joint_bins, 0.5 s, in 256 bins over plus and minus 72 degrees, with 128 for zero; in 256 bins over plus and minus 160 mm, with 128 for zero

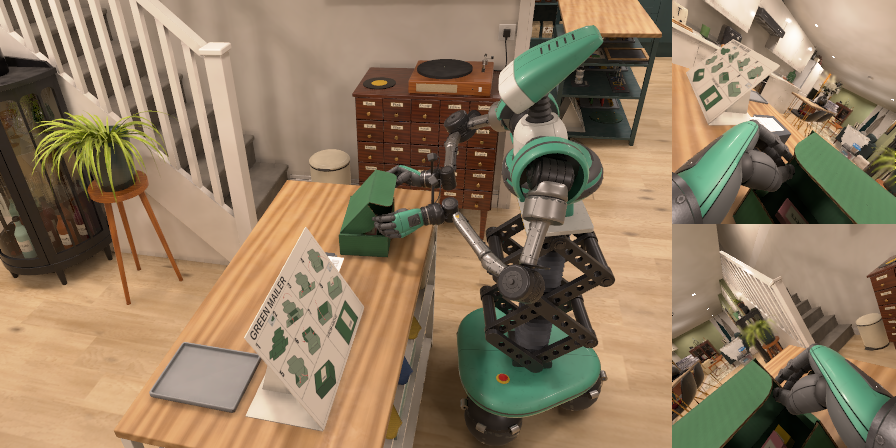R joints 66 43 -92 127 -23 -98 168, 519 -93 937, 87 38 -32, 44 -89 15, 2, tips 17 39 124, 22 58 127, 4 53 124, -12 49 121, -28 50 109. L joints 21 40 -47 130 -39 -75 144, 519 127 935, 85 -40 -33, -47 -87 -15, 1, tips 16 -38 124, 21 -57 126, 3 -51 125, -12 -46 121, -27 -49 109. Torso joints 222. Base. Camera 395 1586 1884, 15 -82 -55, -99 -13 -6

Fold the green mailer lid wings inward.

128 128 128 128 128 128 128 41 128 121 128 127 136 127 128 135 128 128 136 128 128 137 128 128 128 128 128 127 128 128 0 128 128 128 128 128 128 128 128 128 128 128 128 128 128 128 128 128 128 128
